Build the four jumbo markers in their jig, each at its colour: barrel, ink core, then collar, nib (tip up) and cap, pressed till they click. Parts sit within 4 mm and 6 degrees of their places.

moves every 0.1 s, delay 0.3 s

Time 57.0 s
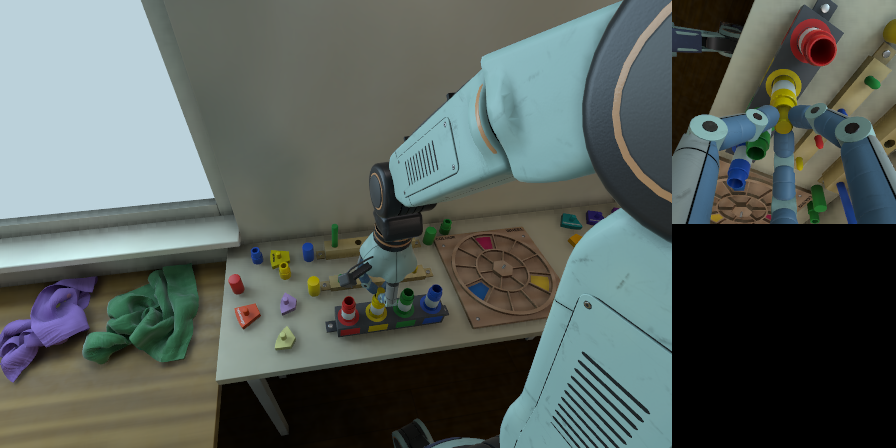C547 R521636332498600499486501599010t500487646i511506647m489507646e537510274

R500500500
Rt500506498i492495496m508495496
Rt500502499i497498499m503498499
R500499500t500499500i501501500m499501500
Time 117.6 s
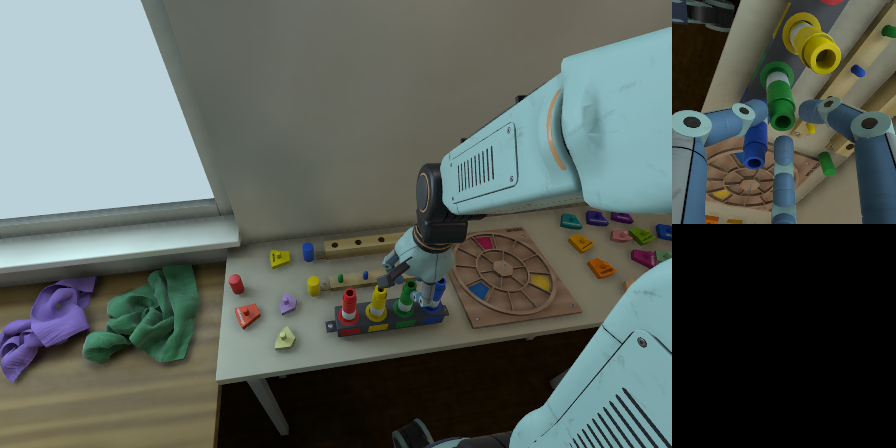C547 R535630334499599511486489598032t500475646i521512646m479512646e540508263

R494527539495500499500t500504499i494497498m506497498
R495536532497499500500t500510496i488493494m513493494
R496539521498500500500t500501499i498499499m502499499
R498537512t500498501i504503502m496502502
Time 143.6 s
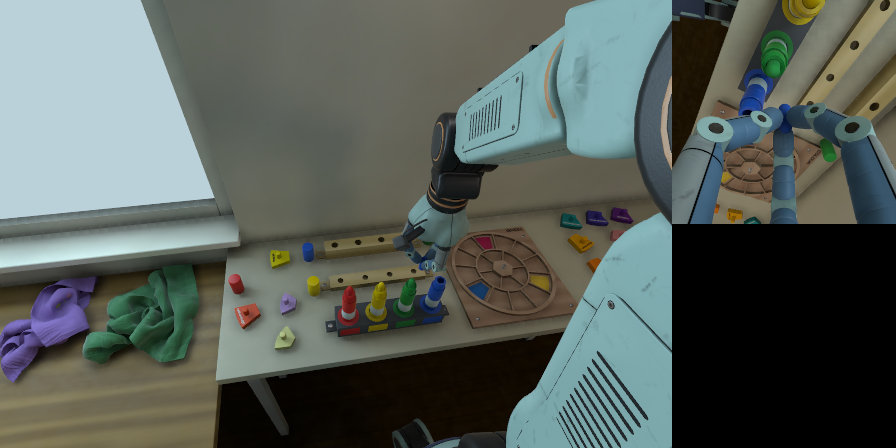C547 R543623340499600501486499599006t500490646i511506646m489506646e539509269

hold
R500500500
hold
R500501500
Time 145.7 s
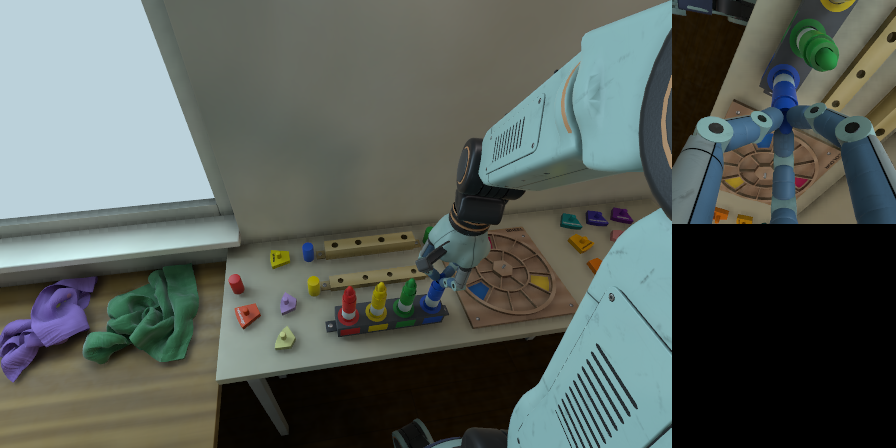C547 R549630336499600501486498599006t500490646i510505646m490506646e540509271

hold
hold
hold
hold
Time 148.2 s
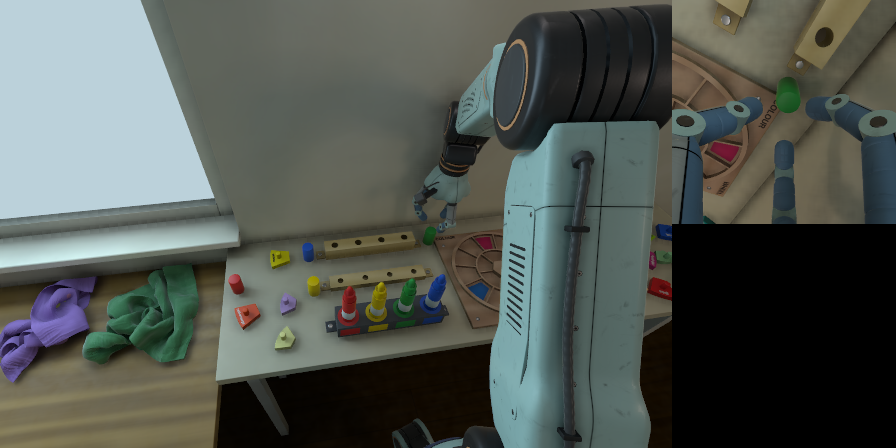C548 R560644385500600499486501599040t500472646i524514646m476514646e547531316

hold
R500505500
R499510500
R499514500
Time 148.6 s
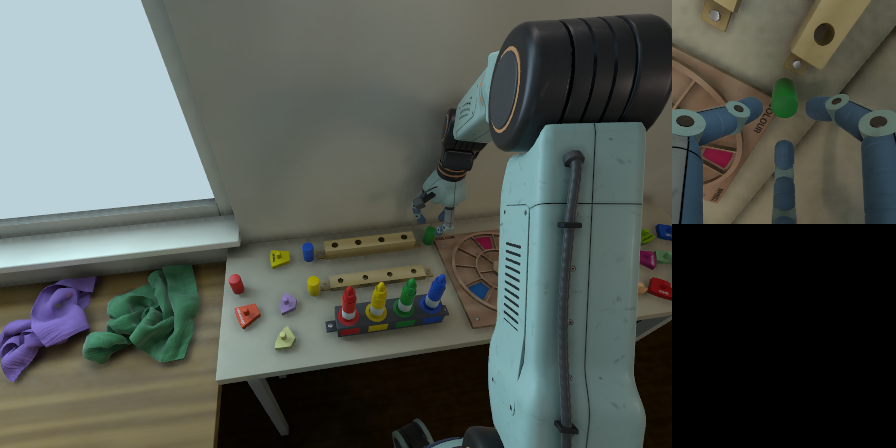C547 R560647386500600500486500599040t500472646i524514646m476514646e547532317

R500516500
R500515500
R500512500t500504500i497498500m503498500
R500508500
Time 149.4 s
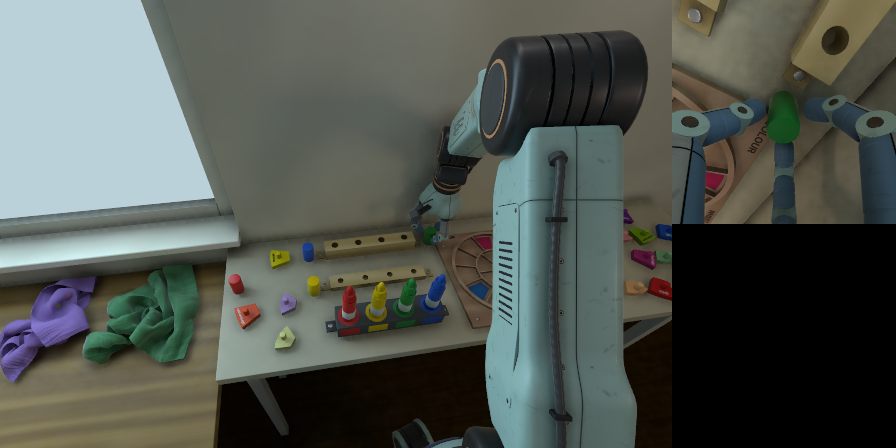C547 R559656386500600500486500599035t500475646i522513646m478513646e548536321

Rt500504500i496498500m504498500
Rt500504500i496498500m504498500
Rt500499500i501500500m501499500
R500498499t500505497i493495496m507495496
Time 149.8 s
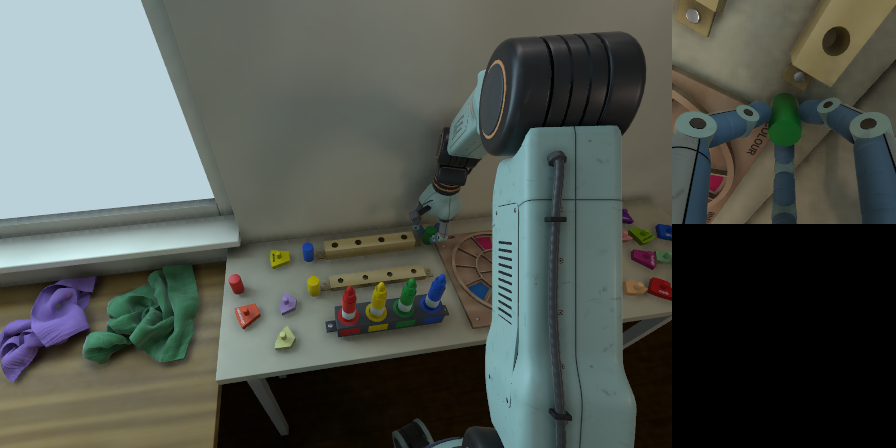C547 R559657386500600500486500599025t500480646i518511646m482511646e548537322

R500490499t500512494i484490491m515491491
R499480498t500515493i481490490m517490490
R497468493t500511495i486492493m513492493
R495459488
R492454484
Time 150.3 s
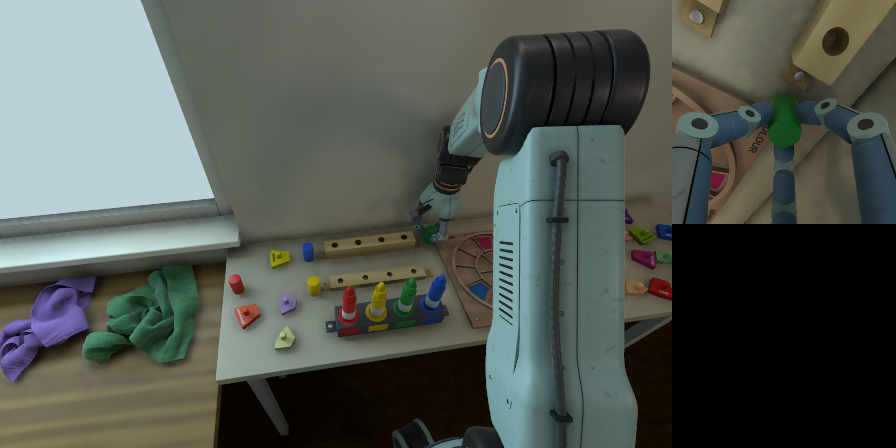C547 R559655386500600500486499599021t500481646i517510646m484509646e547536320

R491455481499500500500t500513495i485491492m516492492
R490455480t500514493i483490490m518490490
R489456478t500516492i481488488m520489488
R489457476
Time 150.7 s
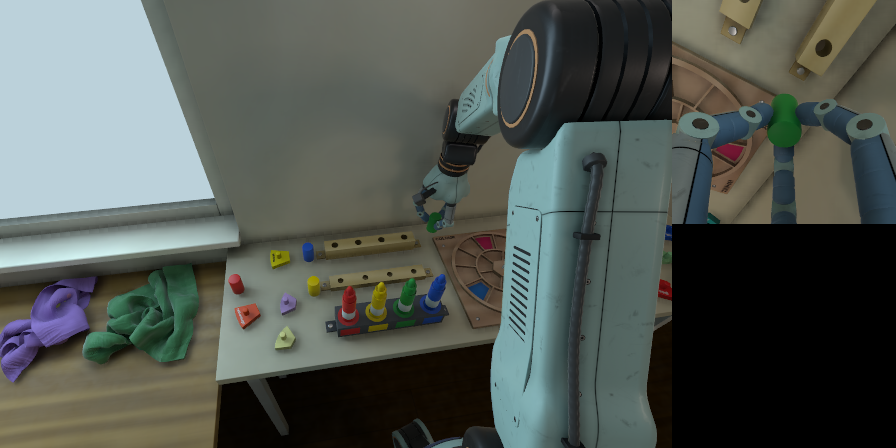C547 R557638381500600501486499599021t500482646i516510646m484509646e545526310

R489458474
R488459473
R486460471
R485462469
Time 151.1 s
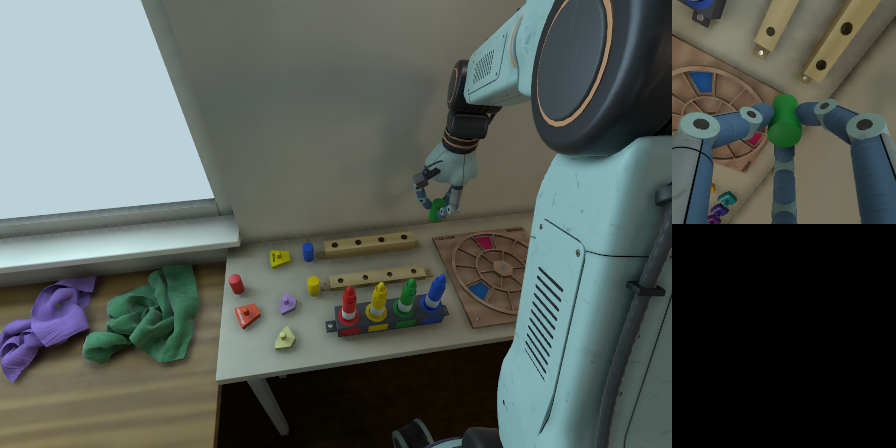C547 R552618371500600501486499599020t500482646i516509646m485509645e542517294

R485466467
R483473464
R482482461
R482501461
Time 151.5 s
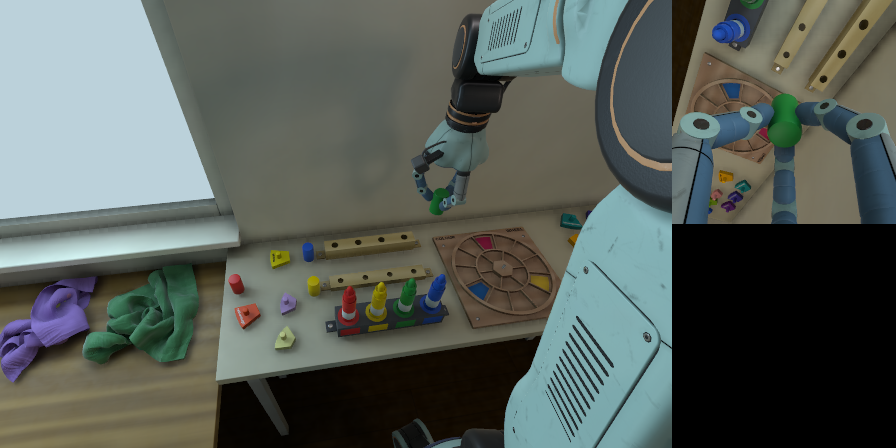C547 R547600358500600501486499599020t500482646i516509646m485509645e540510275

R484522466499500501500
R489538477
R493545486
R496546492
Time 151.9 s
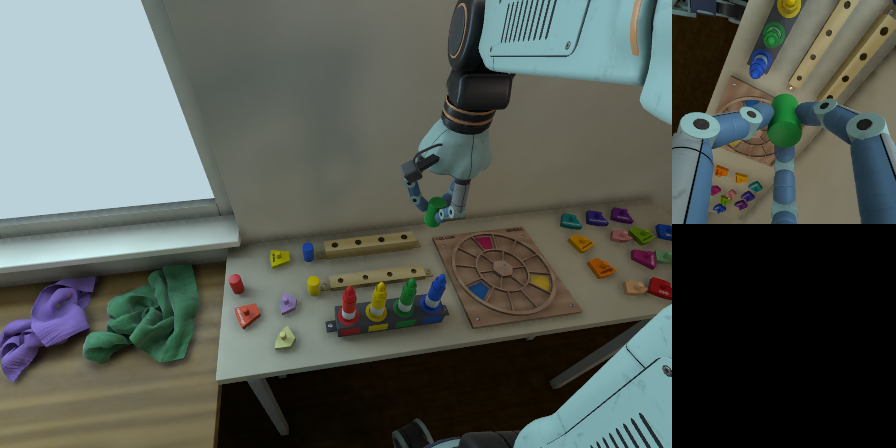C547 R539593342500600501486499599020t500482646i516509646m485509645e540508257

R498541496
R500532499
R500520500
R500510500
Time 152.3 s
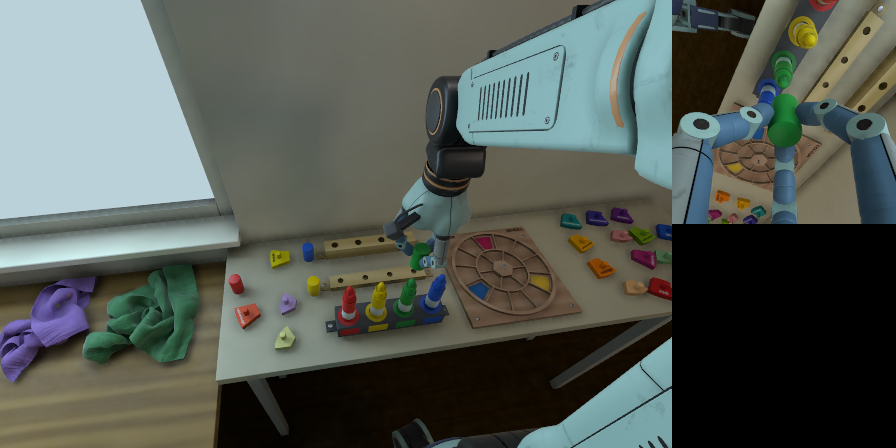C547 R535611334499600500486500599020t500482646i516509646m485509645e540508257

hold
hold
hold
R500501499
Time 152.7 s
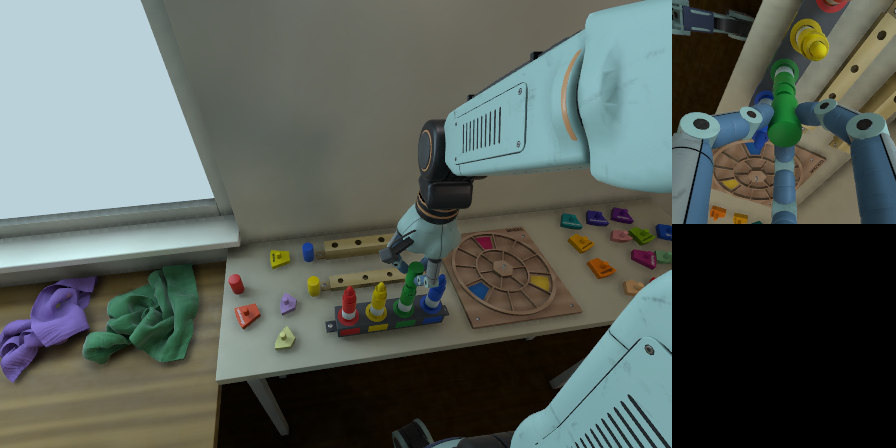C547 R535622334499600500486500599020t500482646i516509646m485509645e540508263

R499504499500500499500
R499505499i480489489m519488489
R500506500
R500505500
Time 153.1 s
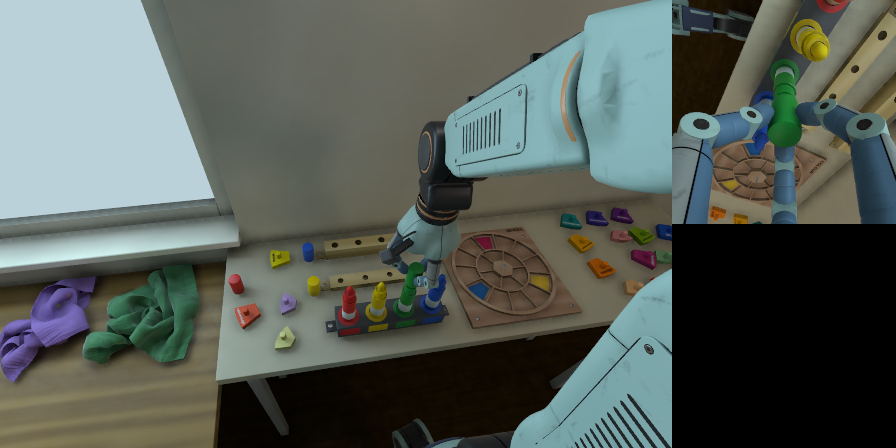C547 R535622333499600500486500599020t500482646i516509646m485509645e540508263

R500505500
R500505500
R500506500
R500506500
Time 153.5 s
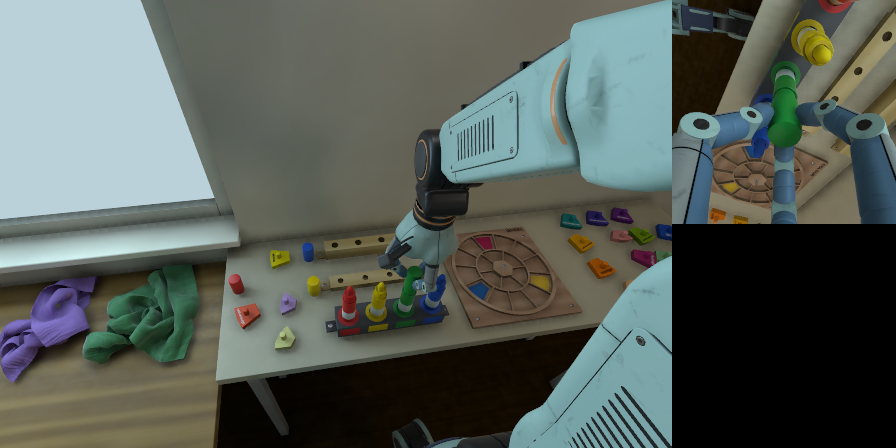C547 R535625333500600500486500599020t500482646i516510646m485509646e540509265

R500505500
R500505500
R500506500
R500506500
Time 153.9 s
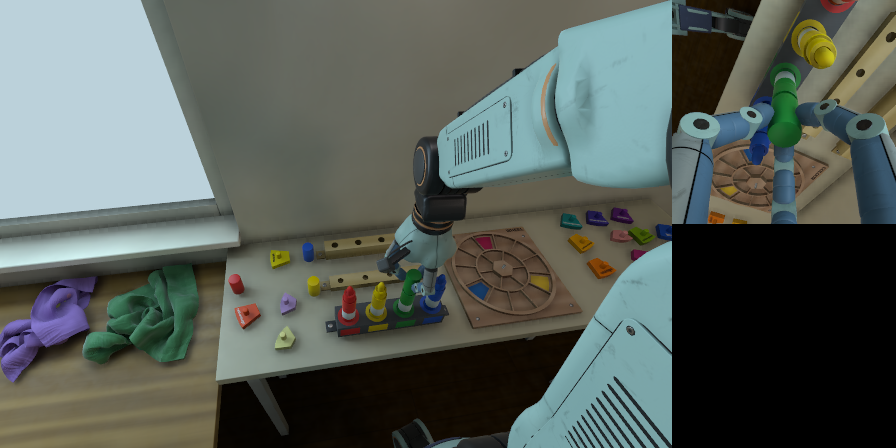C547 R535627333500600500486500599020t500482646i516510646m485509646e540509266

R500505500
R500507500
R500509500
R500500501
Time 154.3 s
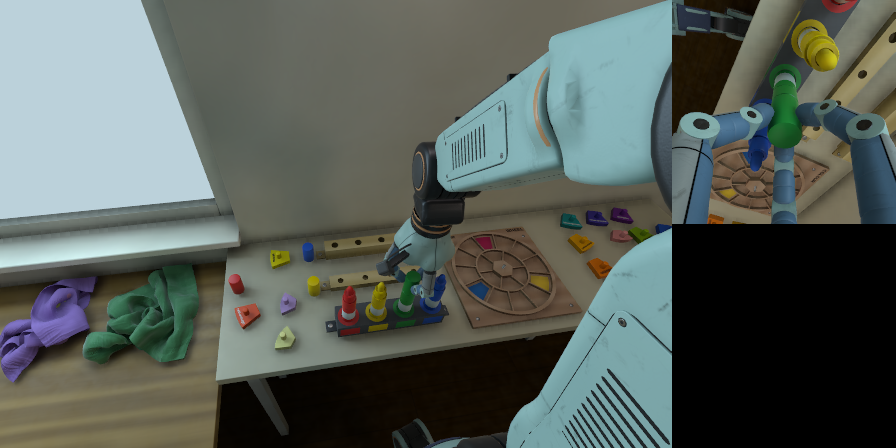C547 R535629333500600500486500599020t500482645i516510646m485509646e539509268

R500499500
hold
hold
hold
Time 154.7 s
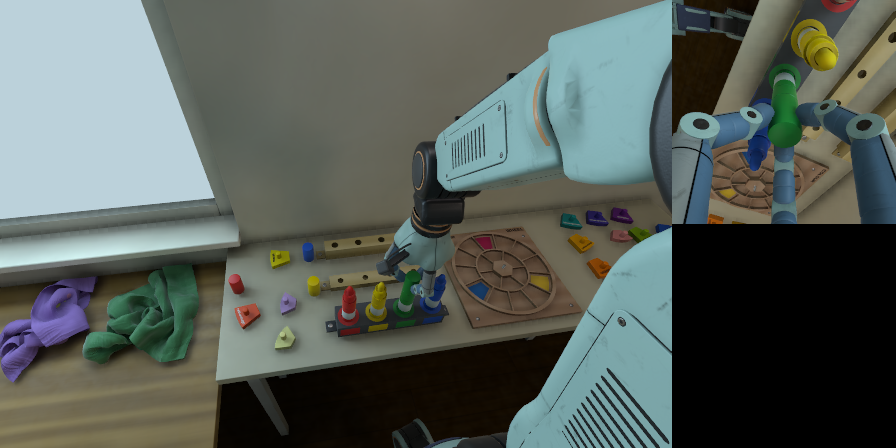C547 R535629334500600500486500599020t500482645i516510646m485509646e539509268

hold
R500500499t500514494i482489490m518490490
Rt500506497i492495496m508495496
R500499500t500499500i501500500m499500500
R500497500t500498500i502501500m498501500
R500489500t500496500i503502500m496502500
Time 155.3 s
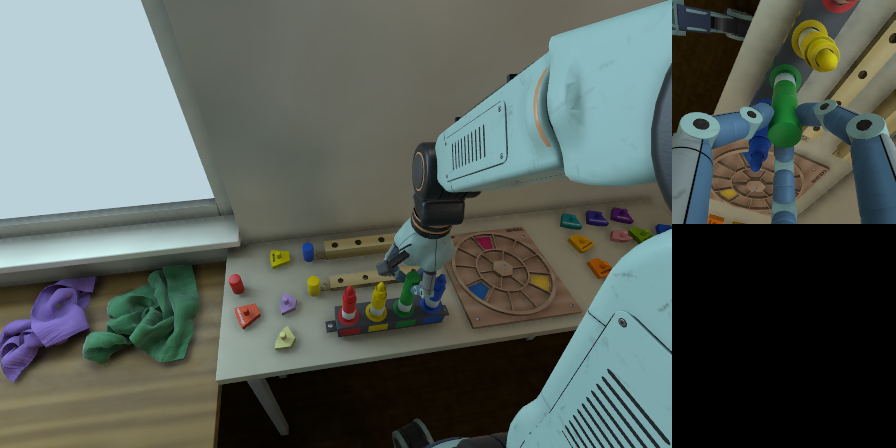C547 R535629333500600500486500599020t500482646i516510646m484509646e539509268

R498480501t500492500i507504500m493504500
R485476503t500492500m493504500
R470476506
R458485508
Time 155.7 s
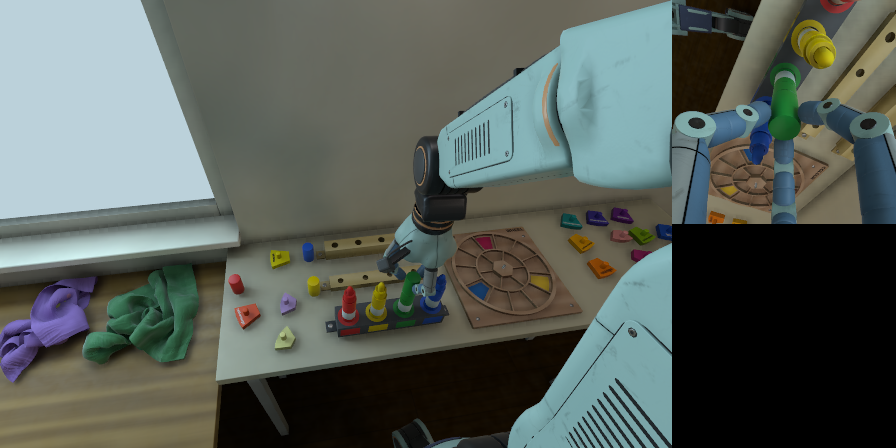C547 R535625333500600500486500599027t500478646i519511646m481511646e540509266

R451495509t500500501
R449503510
R449506510
R450508509
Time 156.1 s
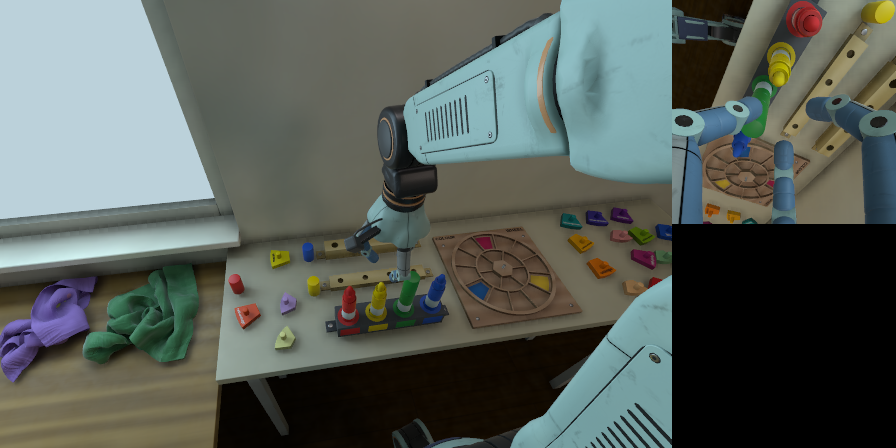C547 R520617336500600500486500599041t500471646i524515646m475514646e540508264

R450510509
R450512510
R450513510
R451515509
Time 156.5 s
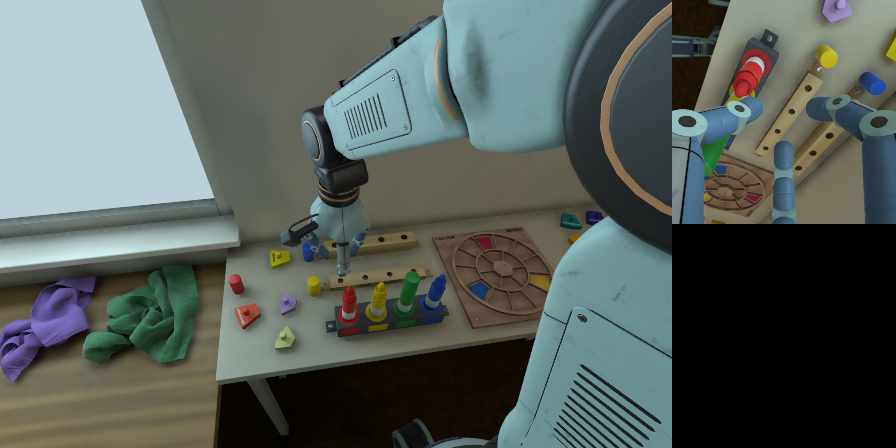C547 R498620340501600500486500599041t500472647i525515646m475514646e536511275

R451517509
R453518509
R452520510
R453522509
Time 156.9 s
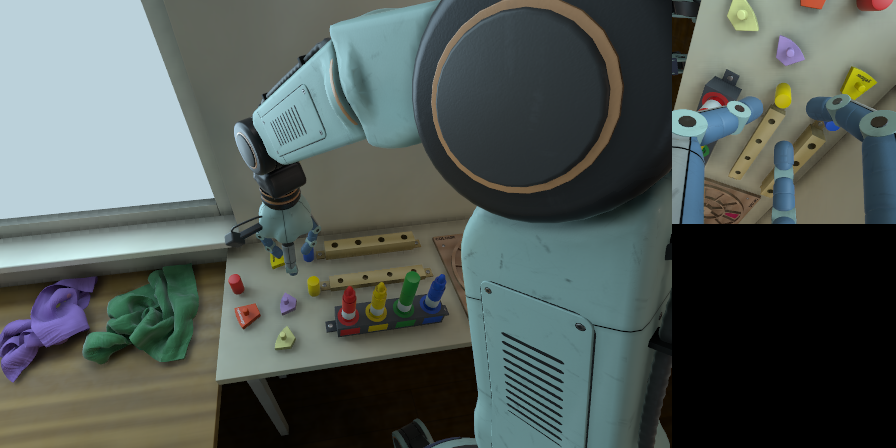C547 R476626344501600499486501599041t500472647i525515646m475514646e525516286

R455525508
R462527507501500500500
R470527506
R480524504
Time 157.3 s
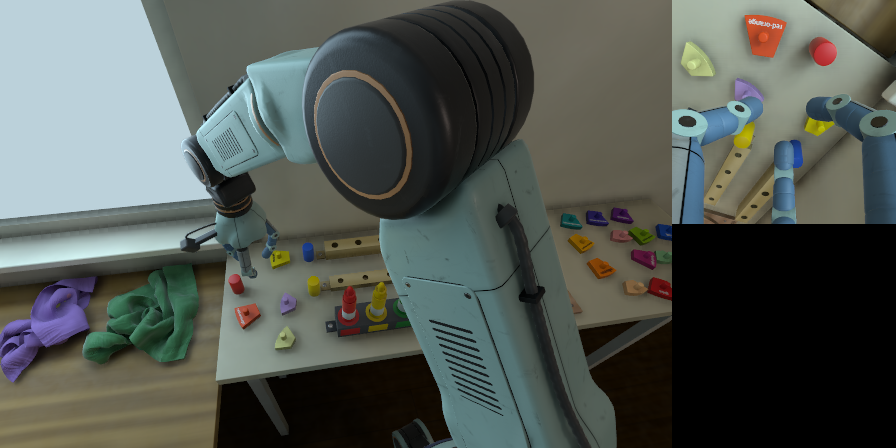C547 R455634348500600499486501599041t500472647i525515646m475514646e511526296

R490518503
R497510501
hold
hold
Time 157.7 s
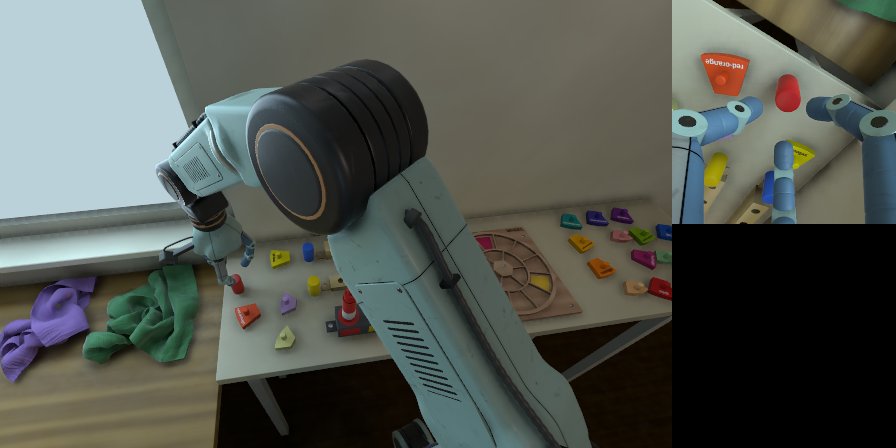C547 R444645350501600500486500599041t500472647i525515646m475514646e500536302

R500500500
R500501500
R500505500
R501510501
R501514501
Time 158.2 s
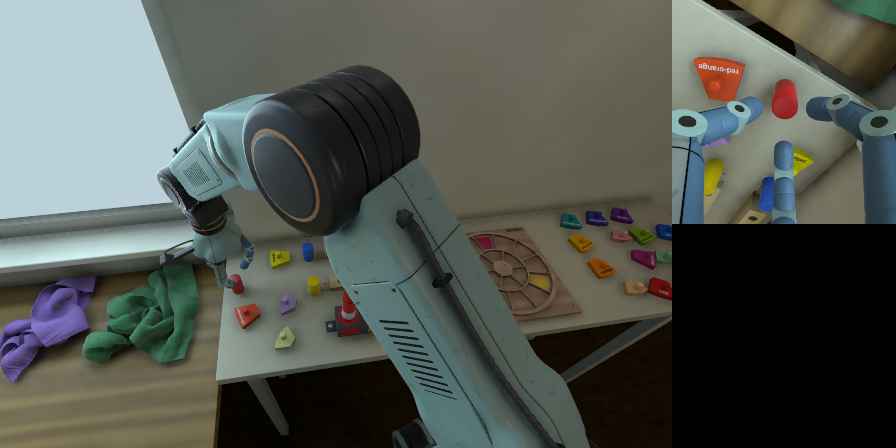C547 R443647350500600500486500599041t500472647i525515646m475514646e499537302

R500516500
R500515500
R500512500t500506500i497498501m503498501
R500508500
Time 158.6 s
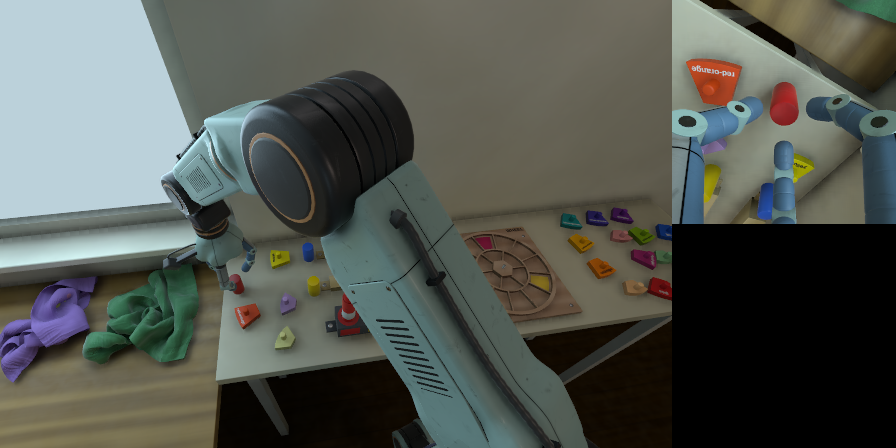C547 R444651350500600500486500599041t500472647i525515646m475514646e498539304

R500504500t500506499i496497500m504498500
R500502500t500506500i495497500m505497500
Rt500505500i495497500m505497500
Rt500505500i495497500m505498500
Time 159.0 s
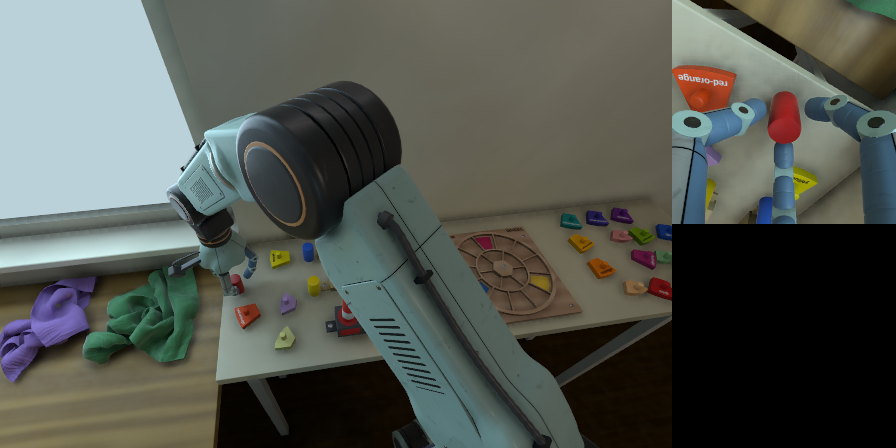C547 R443656350500600500486500599035t500476647i523514647m477513647e496541305

Rt500505500i495497500m505497500
Rt500504498i495497497m505497497
Rt500510495i487492493m513492493
R500498500t500515491i479488487m521488487
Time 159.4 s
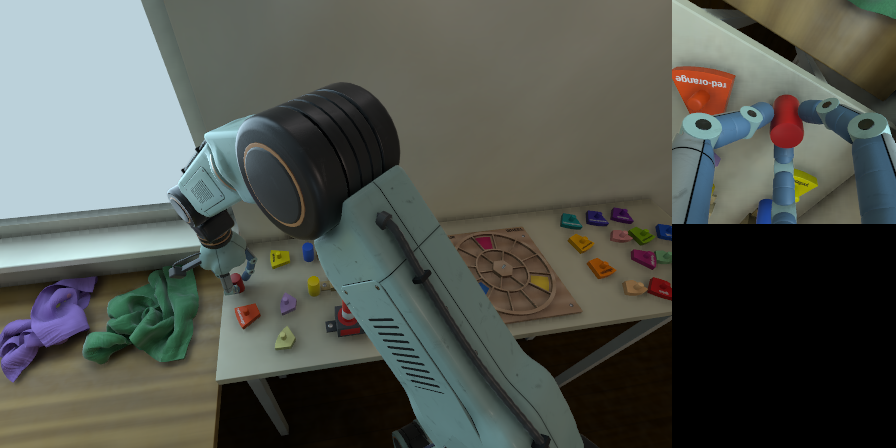C547 R444657350500600500486500599024t500482647i518511647m482511647e496542305

R501490500t500517491i478487487m522488487
R503479499t500516492
R509467497i478487487m521489488
R516458494m521490488
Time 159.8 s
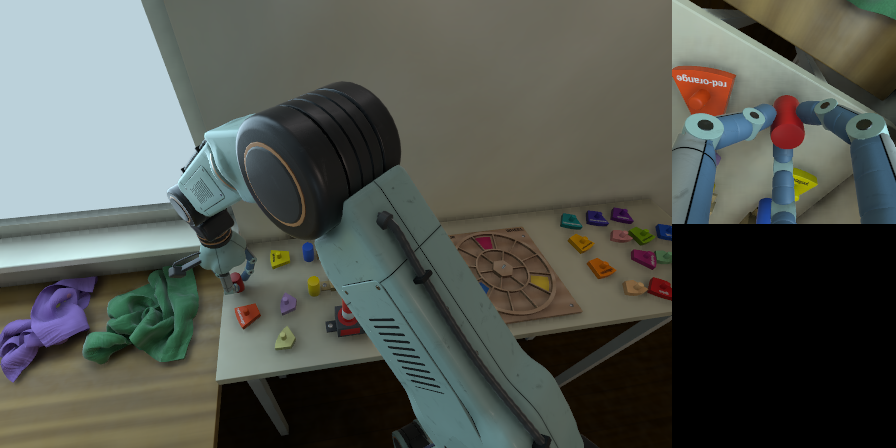C547 R444656350500600500486500599020t500485646i517510646m483509646e496541305

R522457492
R526457491
R530458490
R531459490
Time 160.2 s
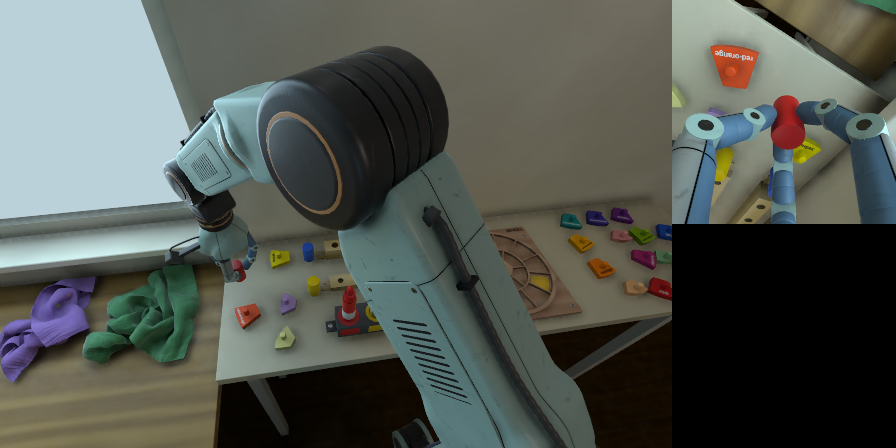C547 R449640349500600501486499599020t500485646i517510646m483509646e502533300

R532461489
R534463488
R537464487
R538467487
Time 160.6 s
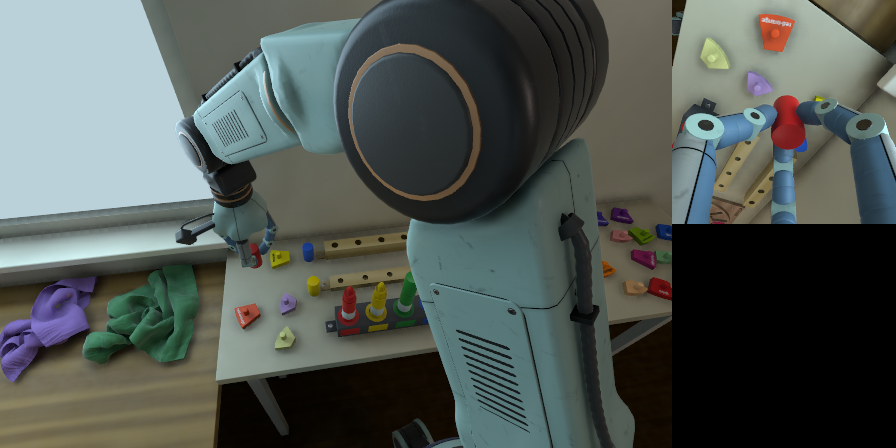C547 R462622344500600501486499599020t500485646i517510646m483509646e516521291

R539471487
R542474486499500499500t500514493m522491488
R545482484
R545493484
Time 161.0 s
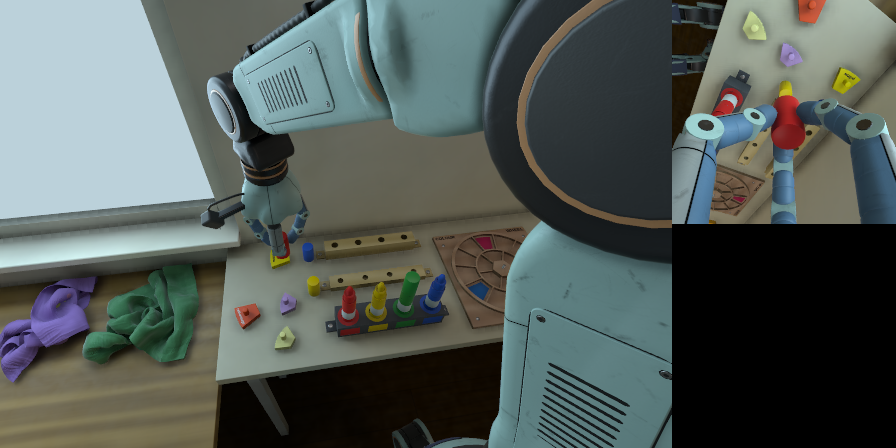C547 R478607338500600501486499599020t500485646i517510646m483509646e530513279

R540512486
R533530489
R521538493
R511540497
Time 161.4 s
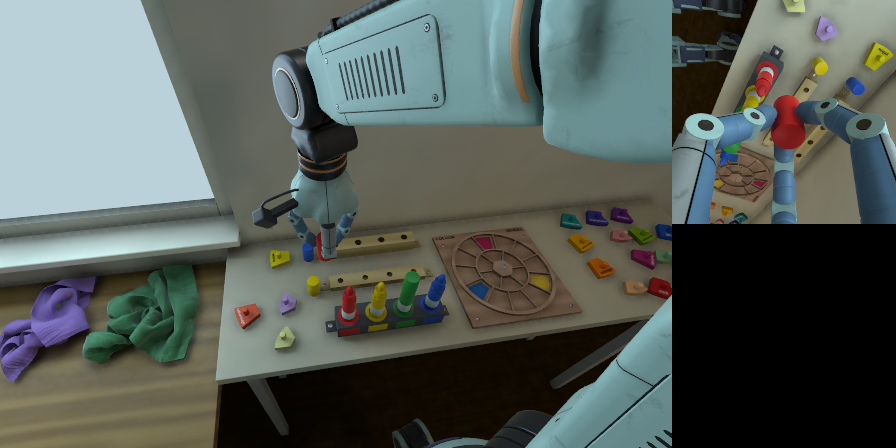C547 R498601331500600500486500599020t500485646i517510646m483509646e541508265

R504532499
R501522499
R500510500i477488486
hold
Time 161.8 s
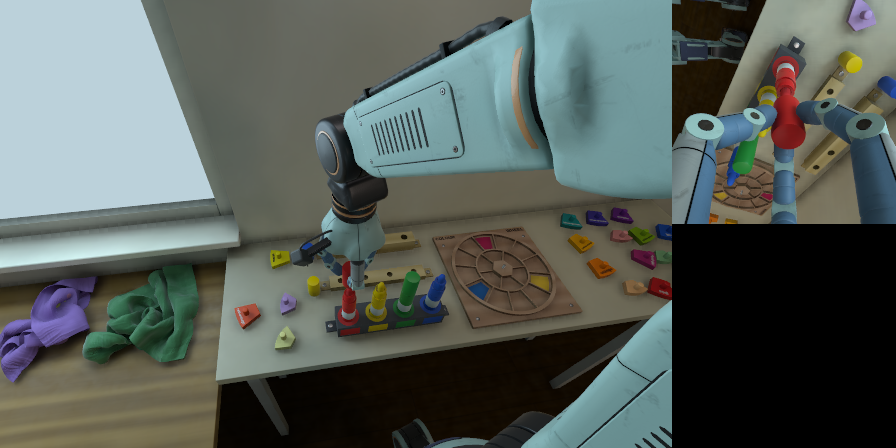C547 R506618329500600500486500599020t500485646i517510646m483510646e542508264

R500500500
hold
hold
R500502499501500501500
R499504498502500502500
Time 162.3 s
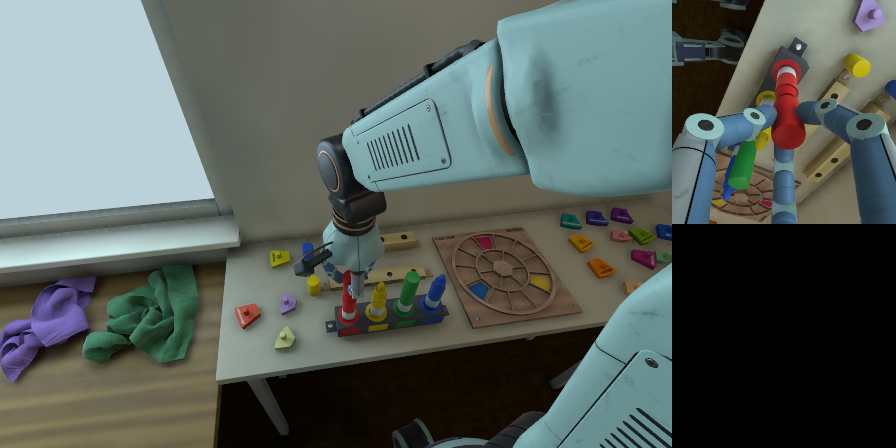C547 R506622329501600500486500599020t500485646i517510646m483510646e540509267

R499505498
R500505499
R500506500
R500506501
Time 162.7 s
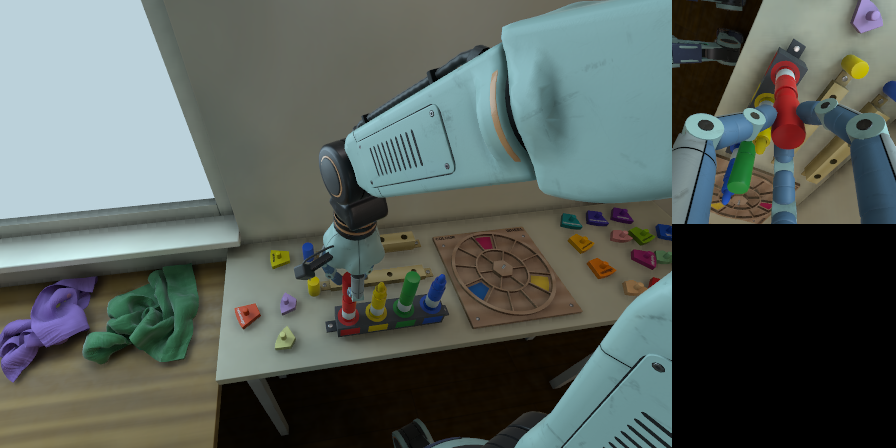C547 R506623328499600502486498599020t500485646i517510646m483510646e540509266

R500505500
R500505500
R500506500
R500506500
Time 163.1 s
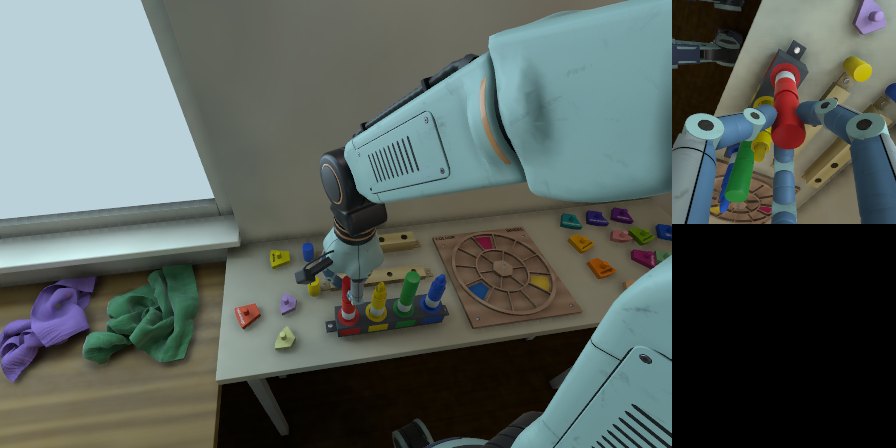C547 R506626328499600502486498599020t500485646i517510646m483510646e540509267

R500505500
R500505500
R500506500
R500506500
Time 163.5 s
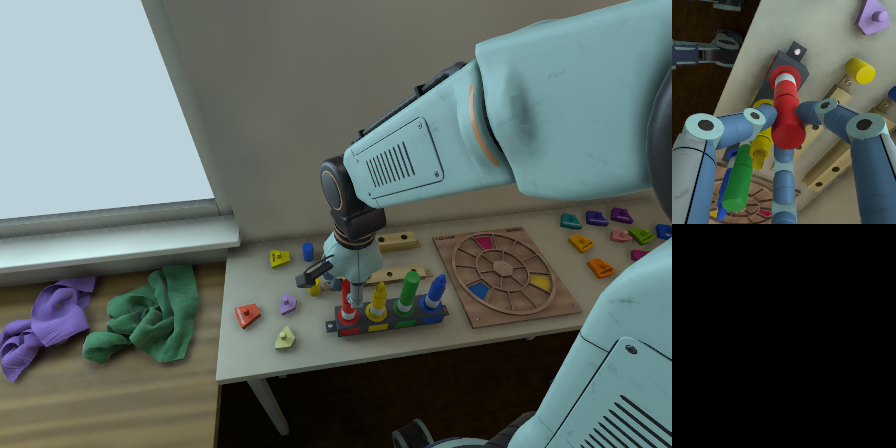C547 R506628328499600502486498599020t500485646i517510646m483510646e539509269

R500508499
R500510499i477489486m522491488
R500500501500500500500t500515492i479488488m520488488
R500499501
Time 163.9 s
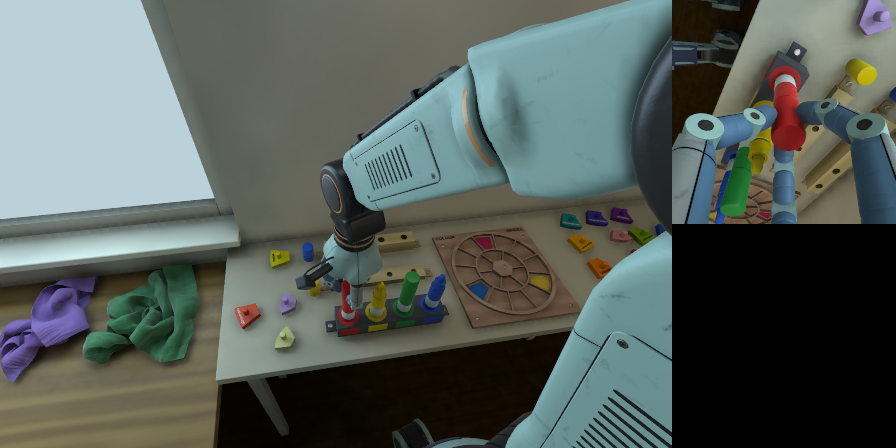C547 R506629328499600502486498599020t500485645i517510646m484509646e538509270

R500501500
hold
hold
hold
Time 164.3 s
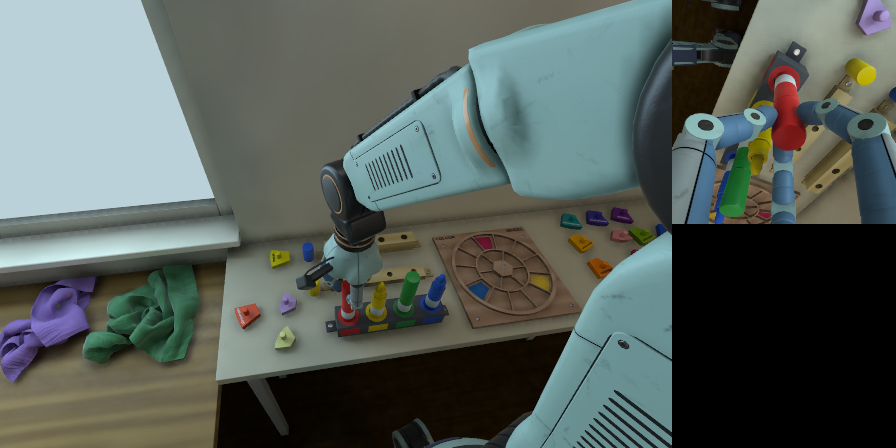C547 R506629328499600502486498599020t500485645i517510646m483509646e538509270

R500500500t500511495i483490492m516492492
R500499500t500504499i494496498m506497498
R500498500t500499500i501500500m499500500
R500497500t500497500i502501500m497501500
R500488500t500496499i504502499m496502499
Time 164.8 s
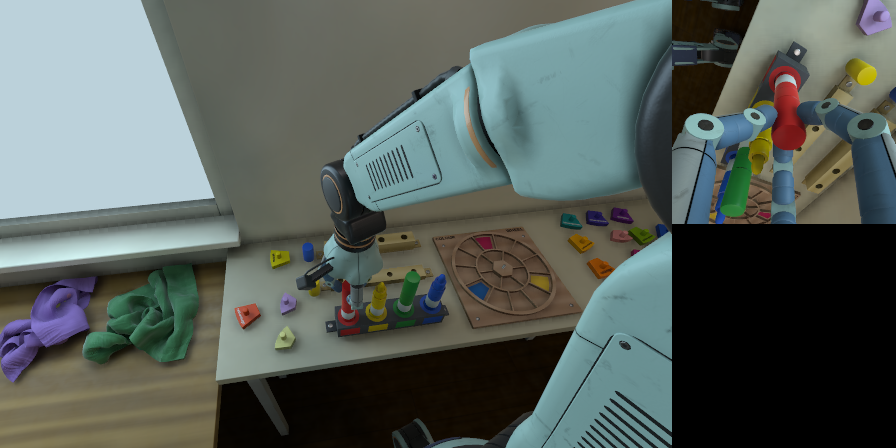C547 R506629328499600502486498599020t500485646i518510646m483509646e538509270

R498479502t500489500i508504500m493505500
R489476512499500499500i506503500m495504500
R478480525t500493501i503502501
R471497534
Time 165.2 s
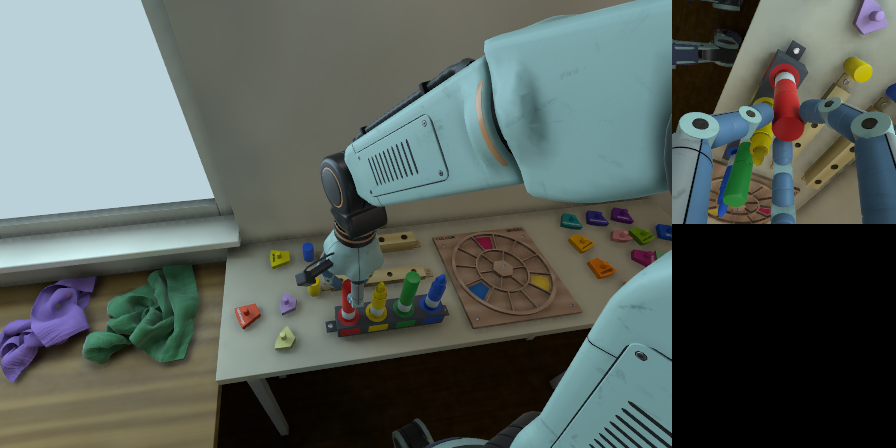C547 R506625328499600502486498599028t500481646i521512646m479510646e539509268

R469516535499500500500i499500500
R474532530
R480541524500500500500
R487544515
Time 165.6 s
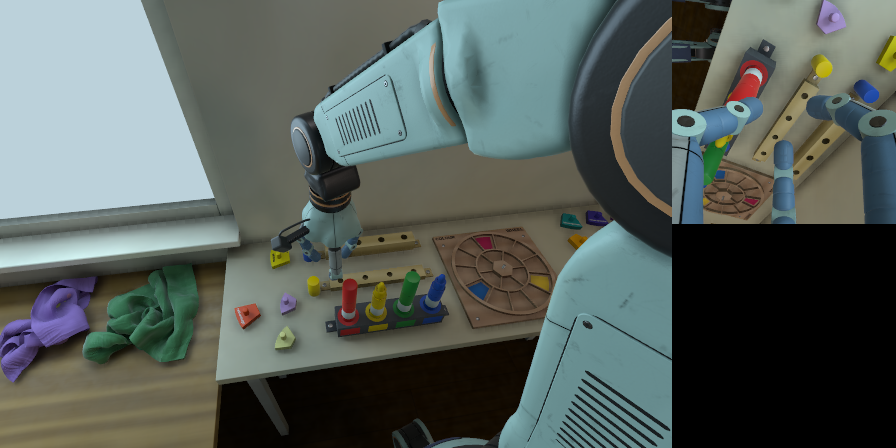C547 R496621339500600501486499599041t500472646i525515647m475514646e536511274

R492544509
R497535504
R499523501
R500511500
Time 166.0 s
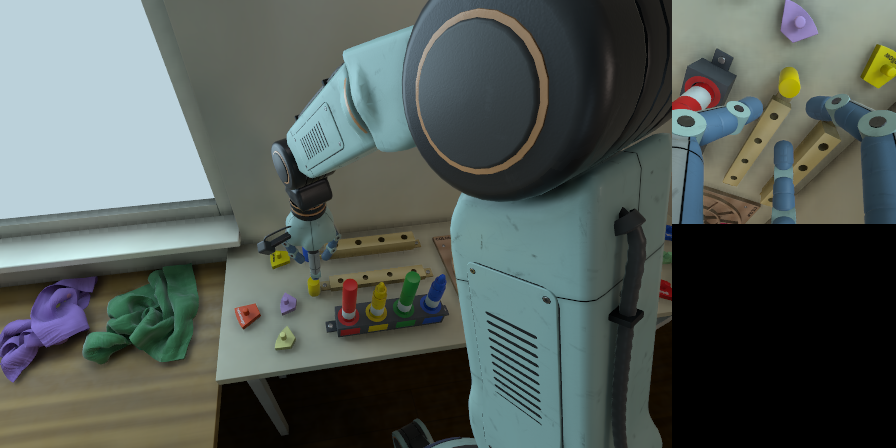C547 R488638349500600499486501599041t500472647i525514647m475514646e524518291

hold
hold
hold
R500505499
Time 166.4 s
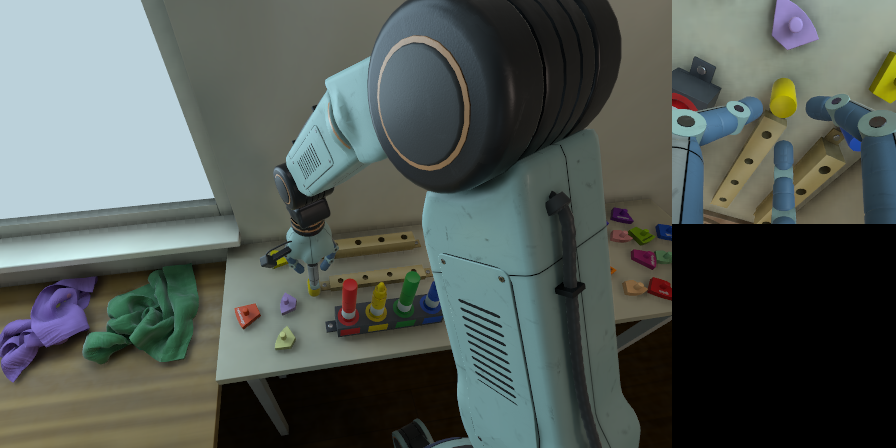C547 R487647349500600500486500599041t500472647i525514647m475514646e520523297

R500510499
R500514500
R500515500
R500514500
R500512500t500505500i496497500m504498500
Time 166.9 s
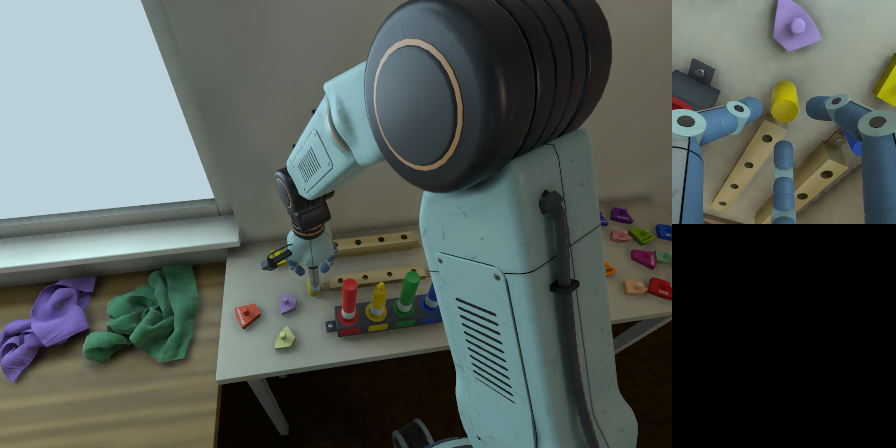C547 R487649349500600500486500599041t500472647i525514647m475514646e520524298

R500508500
R500504500t500505500i495497500
R500502499t500505500i495497500m504498500
Rt500505500i495497500m504498500
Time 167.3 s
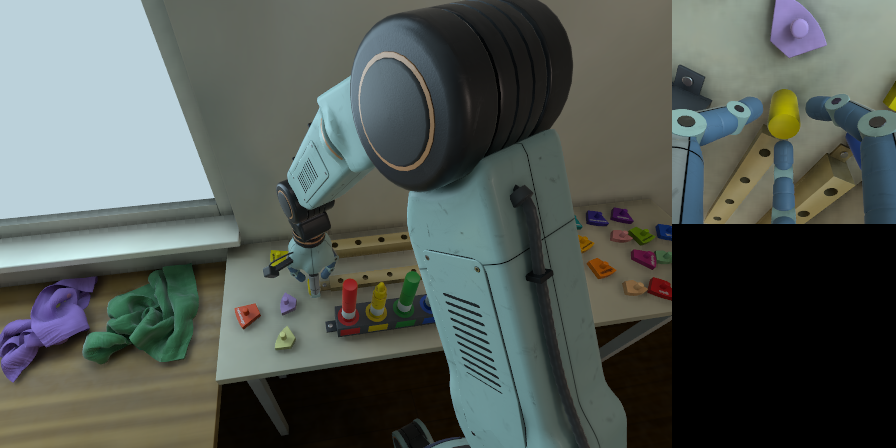C547 R487655349500600500486500599039t500473647i524514647m476514646e518526302

R500500500t500505500i495497500
Rt500505500i495497500m504498500
Rt500503499i495498498m504498499
Rt500509495i488493493m512493494
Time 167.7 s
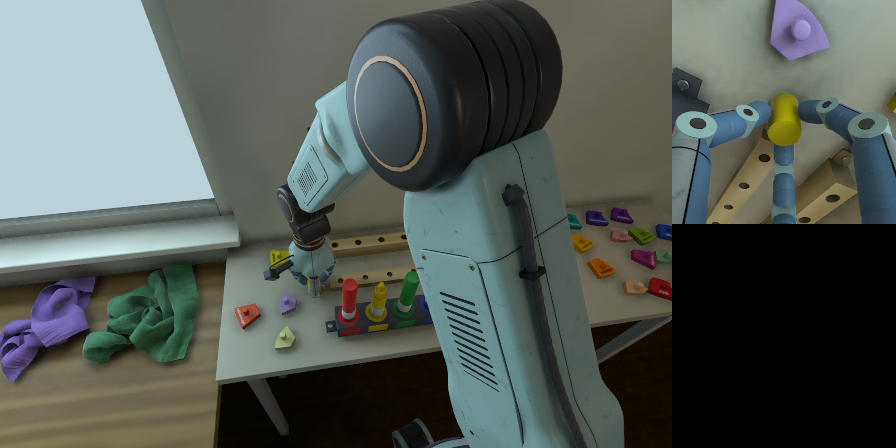C547 R487656349500600500486500599026t500480647i518510647m481511646e517527302

R500499500t500515492i480488488m519489489
R501489500t500516491i479487486m521488487
R502477499m521489488
R506464496i480488487
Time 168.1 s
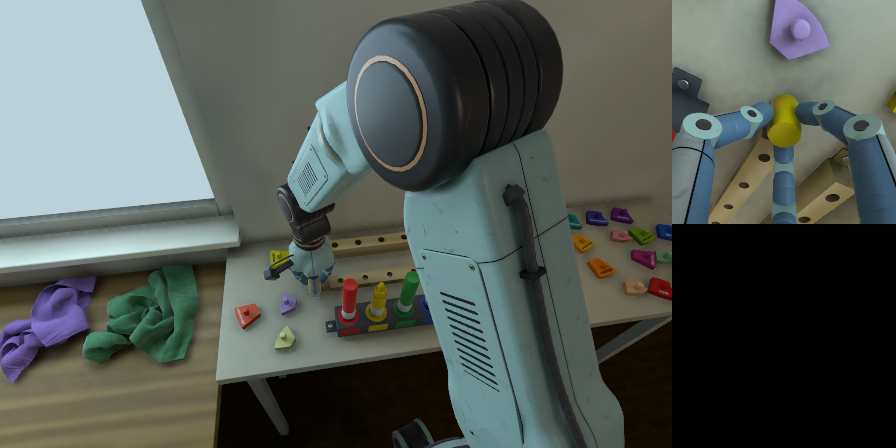C547 R487656349500600500486500599022t500482647i516510647m482510647e517527302

R512455493
R517452491
R520452489
R523453488499500500500
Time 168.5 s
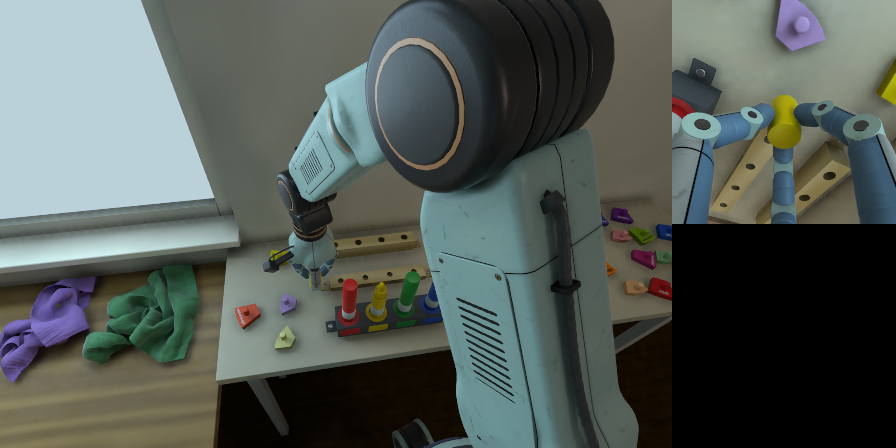C547 R489647348500600500486500599020t500483646i515509646m482509646e521522296

R525455486
R528457484
R531462483
R537472480
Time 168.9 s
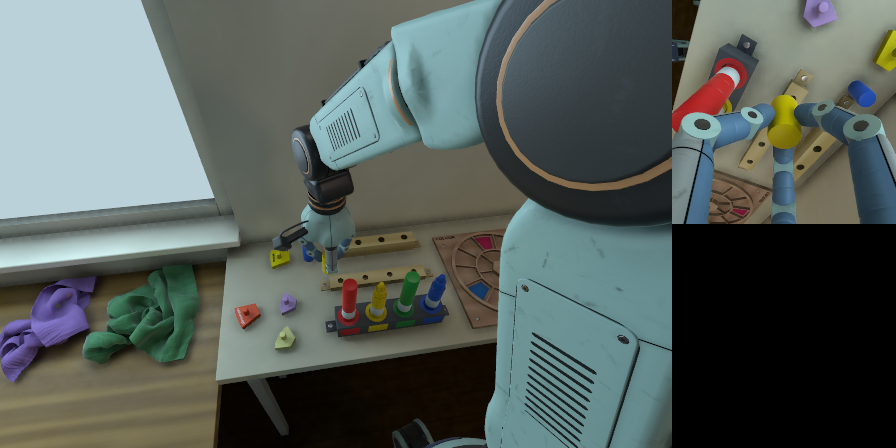C547 R497625344499600500486499599020t500483646i515509646m482509646e532513281

R539487479t500515493i481487488m521490488
R530512484
R517532491499500499500
R507534497
